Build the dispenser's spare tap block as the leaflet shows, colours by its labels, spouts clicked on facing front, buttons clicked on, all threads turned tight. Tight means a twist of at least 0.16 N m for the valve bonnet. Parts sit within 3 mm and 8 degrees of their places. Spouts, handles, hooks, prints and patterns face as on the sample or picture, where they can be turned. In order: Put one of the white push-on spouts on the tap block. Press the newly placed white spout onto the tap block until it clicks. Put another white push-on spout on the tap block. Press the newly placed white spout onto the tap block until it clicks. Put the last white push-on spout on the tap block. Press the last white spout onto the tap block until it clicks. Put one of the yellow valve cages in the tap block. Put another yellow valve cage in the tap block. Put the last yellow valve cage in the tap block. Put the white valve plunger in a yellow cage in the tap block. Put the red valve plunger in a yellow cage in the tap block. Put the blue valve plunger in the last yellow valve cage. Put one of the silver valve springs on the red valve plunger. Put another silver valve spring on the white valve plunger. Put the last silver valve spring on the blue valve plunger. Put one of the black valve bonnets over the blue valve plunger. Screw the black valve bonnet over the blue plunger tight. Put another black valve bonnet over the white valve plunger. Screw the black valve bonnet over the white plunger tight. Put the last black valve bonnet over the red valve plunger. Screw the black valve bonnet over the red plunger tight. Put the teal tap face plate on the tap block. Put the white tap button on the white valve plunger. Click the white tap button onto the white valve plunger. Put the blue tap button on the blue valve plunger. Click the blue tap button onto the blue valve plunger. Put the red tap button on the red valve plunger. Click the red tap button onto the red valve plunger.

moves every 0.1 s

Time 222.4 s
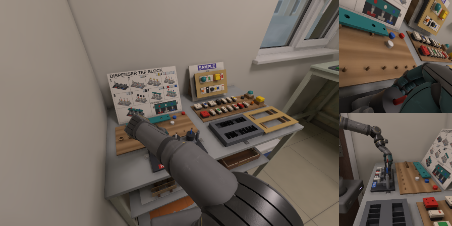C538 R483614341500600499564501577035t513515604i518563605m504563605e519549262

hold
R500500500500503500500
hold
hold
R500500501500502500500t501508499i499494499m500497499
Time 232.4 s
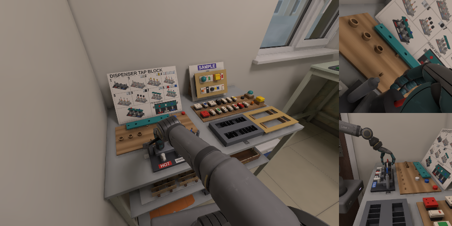C538 R482614341500600500459500591044t512511604i518567605m503568605e530550250

R502500501500437500500
R501500501500437500500
R501500502501440501500
R501499502501457501500
hold
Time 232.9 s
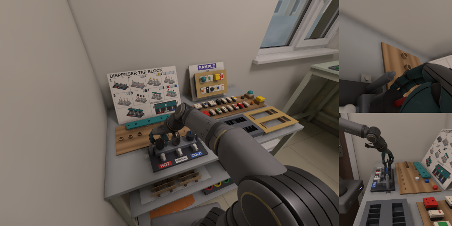C538 R483614341500600500404500530044t512511604i518567605m504568605e532549263

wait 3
R501500501500500500500
hold
R501500500500501500500t500505500i499495500m500495500
R500500500500503500500
R500500500500506500500t500505500i500495500m500495500
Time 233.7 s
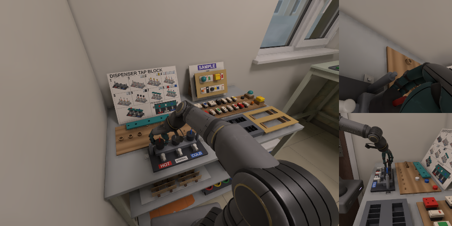C538 R483614341500600500403500524039t512513604i518564605m504565606e531549265

R500500501500508500500t500499500i500499500m500495500
R500500501500520500500t501503500i500498500m500499500
R500500501500539500500t502509499i500495499m500498499
R501500500500556500500t502515498i500492498m500497498
R500500500500564500500i499491499m500495499
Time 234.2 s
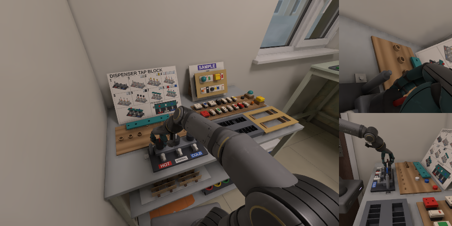C538 R483614341501600500419501558036t512515604i518563605m504564605e534549258

R500499501501565500500t502514498i499490499m500494499
R499500501501564500500t502513498i499490498
R500500502501564500500m500493498
R500500501501566500500
R500500501500569500500
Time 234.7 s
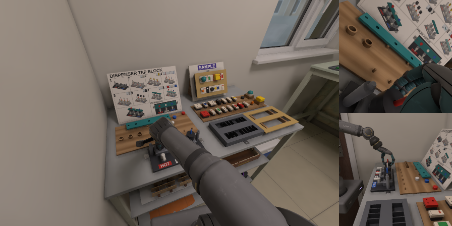C538 R483614341501600500498500600035t512515604i518563605m503564605e524550249

R500501501500571500500
R501500501501566500500
R501499501502546500500
R501499501501525500500
hold
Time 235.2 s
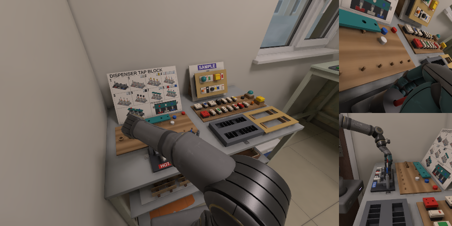C538 R483614341500600501570499572035t512515604i518563605m503564605e521549266

hold
R500499500
Rt502512498m500494499
R500499500500501500500t501506499i500495499m500497499
R500499500500502500500t500499500i500501500m500500499
R500500500500491500500m500501500
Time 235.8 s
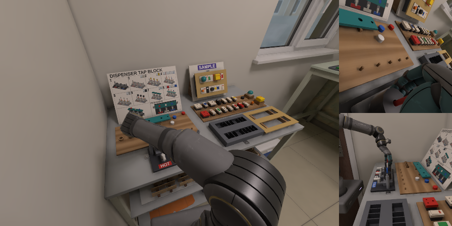C538 R483614341500600500572500569038t512514604i518565605m503565605e521549268

R500500500500471500500t500498500i500501500m500501500
R500500499500452500500t500498500i500502500m500502500
R501499499500441500500t500497500i500503500m500503500
R501498500500438500500m500502500
R501498501500437500500
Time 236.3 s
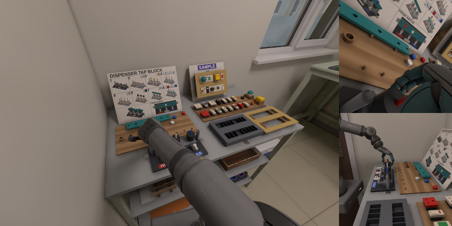C538 R483614341500600499510501599044t512511604i518568605m503568605e521550250

R501499501501437500500
R501500501501437500500
R502500501501438500500t501500500
R502500501500438500500
R502500501500438500500
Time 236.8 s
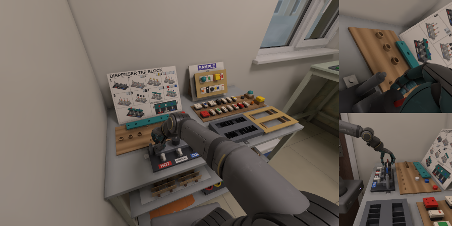C538 R483614340500600500429501570044t513511604i518568605m503568605e534550253

R502500502500437500500
R501500502501449500500
R501499502501469501500
hold
R501499500500497500500
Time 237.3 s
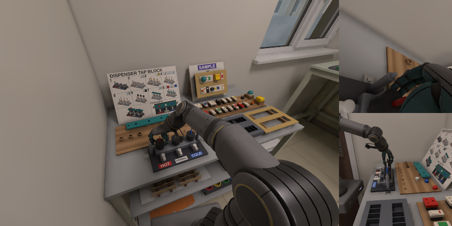C538 R483614341500600501403499523044t513511604i518568605m503568605e531549265

hold
hold
R501500501500502500500t500503500i500497500m500497500
R501500501500504500500t500505500i500495500m500495500
R500500501500507500500t500505500i500495500m500495500
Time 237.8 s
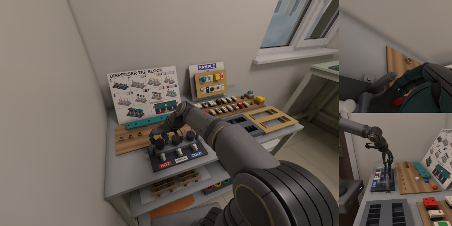C538 R483614341500600500403500526039t513513604i518565605m503565605e531549265

R500500500500513500500t500499500i500495500m500495500
R500500501500530500500t500502500i500499500m500499500
R500500501500549500500t501509499i500497499m500499499
R500500501500561500500t502514498i499494499m500497499
R499499501501564501500t502514498i499492499
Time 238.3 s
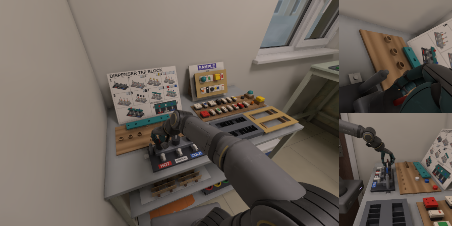C538 R483614341501600499431501573036t512515604i518564605m503564605e534549256

R499499501501564501500m500496499
R499499501501564501500i500491499
R500500502500566500500t503512498
R500500502500568500500m501495499
R500500502500570500500
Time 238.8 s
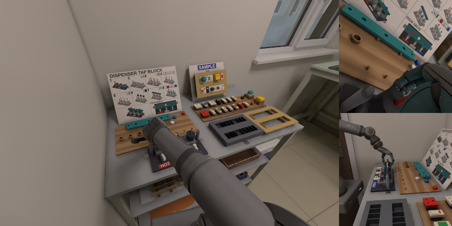C538 R483614341500600499518501598036t511515604i518564606m503564605e523550250

R500500501501571500500
R500499502501557500500
R500498501501535500500
hold
hold
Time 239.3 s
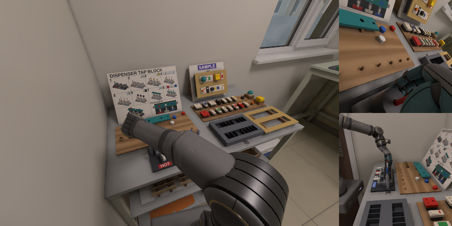C538 R483614341500600501571499571036t511515604i518564606m504564605e521549267

R500499501t505512498i499491498
hold
R500499501500501500500t503509499i499494499m500497499
R500499501500502500500t500503500i500498500m500499500
R500499500499499500500t499500500i500501500m500501500
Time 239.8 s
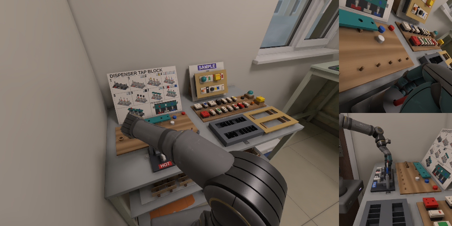C538 R483614341500600501572499570037t511514605i518564606m503564606e521549267

R500500500499481500500t500499500i501502500m500502500
R500500500499461500500t500498500i500502500m500502500
R500500499499445499500t500497500i500502500m500502500
R501499499500439500500i500502500m500502500
R501498500500438500500
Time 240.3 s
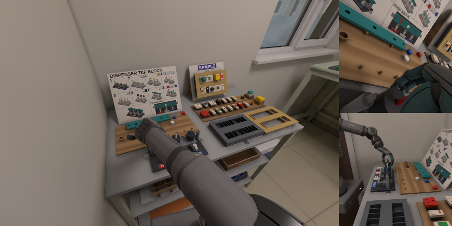C538 R483615341500600499519501598043t511511605i518567606m503568606e521550252

R501498501501438501500t501499500i500501500
R501499501501438500500
R502500501501437500500t501500500
R502500501500437499500t501500500
R502500502500437500500
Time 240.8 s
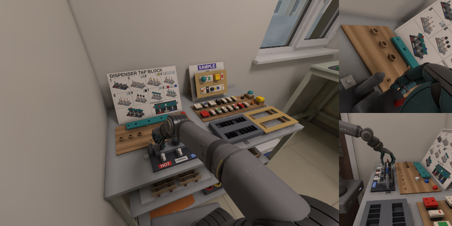C538 R483614341501600500435501576044t512511605i518568606m503568606e533550252

R501500502500437500500
R501500502501442501500
R501499501501459501500
R501499501
R501500501500493500500
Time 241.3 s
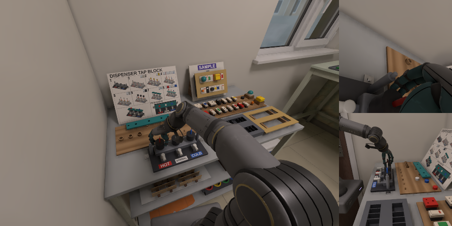C538 R483614341500600500403500523044t512511605i518568606m503568606e531549265

R501500501
hold
Ri499499500m500499500
R501500500500501500500t500505500i499495500m500494500
R500500500500503500500i500495500
R500500500500506500500t500505500i500495500m500494500
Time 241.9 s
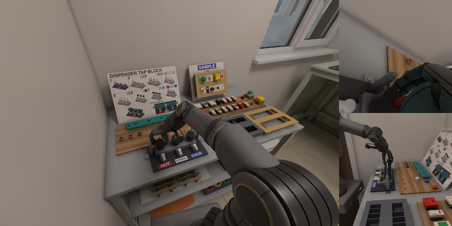C538 R483614341500600500403500525038t512513605i518564606m503563606e531549265

R500500500500509500500t500499500
R500500501500523500500t501505499i500496499m500498499
R501500501500542500500t502511498i500494498m500497498
R501500501500557500500t503516497i500492498m500496498
R500499501501564500500
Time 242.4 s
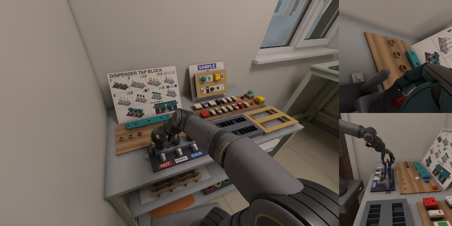C538 R483615341501600499426501567036t512515604i518563605m503563605e535549257

R499499501501564500500i499490499m500494499
R499499501501564500500t502513498
R499499501501565500500
R500500501501567500500
R500500501501569500500
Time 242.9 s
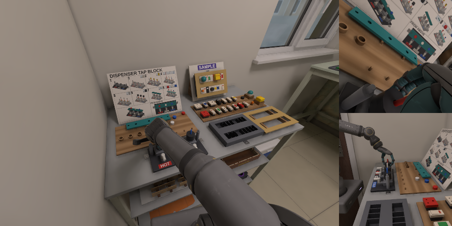C538 R483615341500600500510500599035t511515604i518563606m503563605e525550249

R500500501501570500500
R500499501501564500500
R501499501501544500500
hold
R500499500500507500500
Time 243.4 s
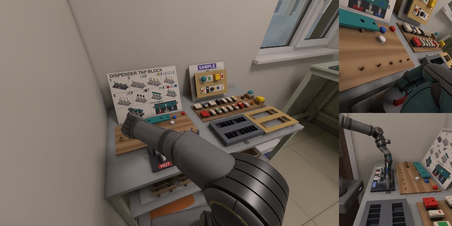C538 R483614341500600501570499571035t511515604i518563606m503563605e521549266

hold
hold
R500499500499502500500t503512498i500491498
R500499500499500500500t501505499i500496499m500498499
R500500500499484500500t500499500i500501500m500501500
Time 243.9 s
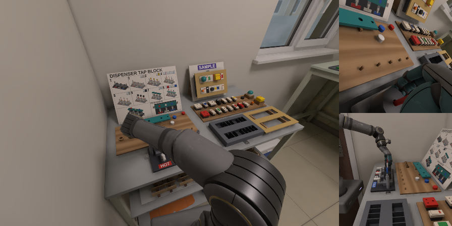C538 R483614341500600500571499570037t512514604i518564605m503564605e521549268

R500500500499463500500t500499500
R500499500500446500500t500498500i500501500m500501500
R500499500500439500500t500498500i500502500m500502500
R500498500500438501500t500497500i500502500m500503500
R501498500500437501500t500498500i500502500
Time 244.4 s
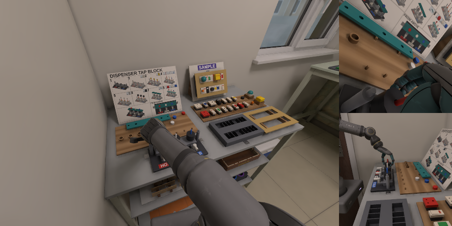C538 R483614341500600499503501600043t512511604i518567606m503567606e522550250

R501499501501437500500
R501500501501437500500i500501500
R502500501501438500500t501500500m501500500
R502500501500438500500
R502500501500437500500
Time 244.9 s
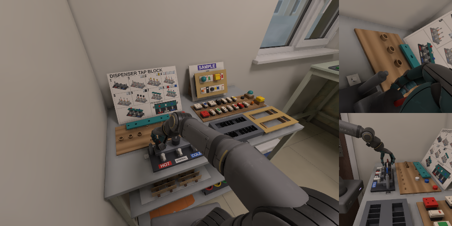C538 R483614340500600499424501565044t512511604i518568606m503568606e534549255

R501500502500440500500
R501499502501457501500
R501499502501477501500
hold
hold
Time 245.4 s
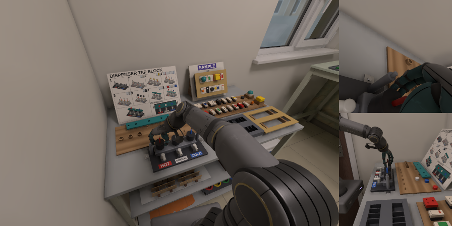C538 R483614341500600500403500523044t513511604i518568606m503568606e531549265

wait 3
R500500500500502500500t500505501i500495500m500494500
R500500500500504500500
R500500500500507500500t501500500i500495500m500494500
R500500501500513500500t500499500i500494500
R500500501500530500500t501501499i500498499m500499499
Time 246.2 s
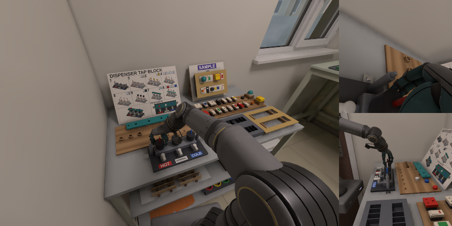C538 R483614341500600500405500530039t512511605i518563606m504563606e532549263

R501500501500548500500t501508499i500497499m500498499
R501500501500561500500t501512498i500493498m500496498
R500499501501565500500t501513498i499491498m500494498
R500499501501565500500i499490498m500493498
R500499501501564500500
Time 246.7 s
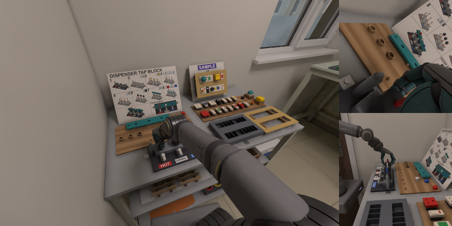C538 R483615341501600500454501589035t512515604i518562605m503563605e532550251

R501499501500565500500
R501499501500567500500
R501500501501570500500
R501500501501571500500
R501499501502557500500
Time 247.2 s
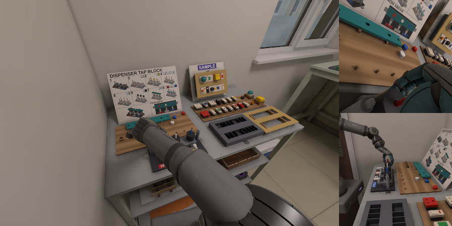C538 R483615341500600500546500589035t512515604i518562605m503563605e521549257

R501498500501535500500
hold
hold
hold
R500499500499501500500
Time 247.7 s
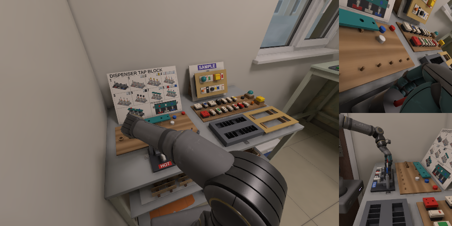C538 R483615341500600501571499571035t512515604i518562605m503563605e521549267

R500499499499502500500t500505499i500496499m500497499
R500499499499500500500t500499500i500501500m500501500
R500499499499483500500
R500500499499463500500t500498500i500501500m500501500
R501499499500446500500t500498500i500501500m500502500
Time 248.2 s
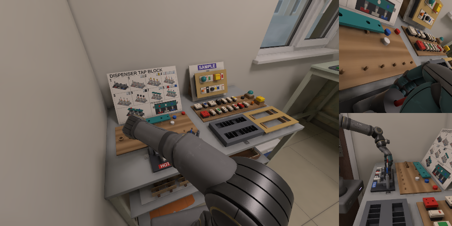C538 R483615341500600500560500580039t512513604i518564605m503565605e520549262

R501499499500440500500t500497500i500502500m500502500
R500498500500438500500t500498500m500502500
R500498501500438500500
R501499501501437500500
R502500501501437500500
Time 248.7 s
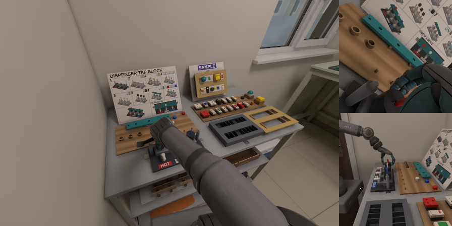C538 R482614341500600499476501597043t512511604i518567605m503568605e527550249

R502500501501437500500i500501500
R502500501500437500500
R502500501500437500500
R501500502500440500500
R501499502501457501500
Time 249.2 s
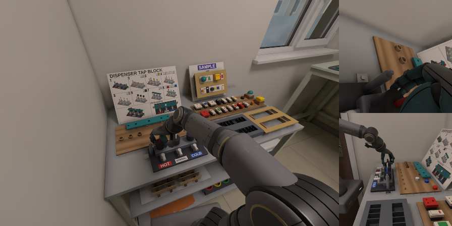C538 R483615340501600500409501542044t512511604i518567605m503568605e533549261

hold
hold
hold
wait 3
R501500500500502500500t501505500i500495500m500495500
R500500500500504500500
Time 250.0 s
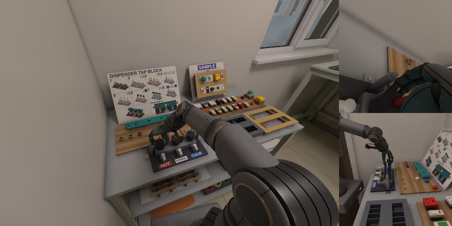C538 R483614341500600501403500523042t512512604i518566605m503567605e531549265

R500500501500507500500t500505500i500495500m500495500
R500500501500513500500t500499500i500495500m500495500
R500500501499530500500t501504500i500498500m500499500
R501500501499548500500t501510499i499496499m500498499
R501500501500561500500t502516498i499493499m500497499
